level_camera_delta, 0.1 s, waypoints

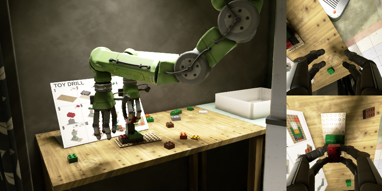R -63 319 1086, -1 100 0, 36 0 -93, 25, tips 19 -21 146, 18 20 146, -18 21 145, -18 -21 146. L -142 307 877, 0 100 0, -14 0 -99, 48, tips 18 32 146, 18 -32 147, -18 -31 147, -18 31 146. Base. Camera 427, -1 20 98, 100 4 0

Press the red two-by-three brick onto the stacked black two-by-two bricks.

R500504500501499499486t500523490i500467484m500468485r500533483 L499500499499498500499t500500500i500500500m500501499r500499500 B501500501
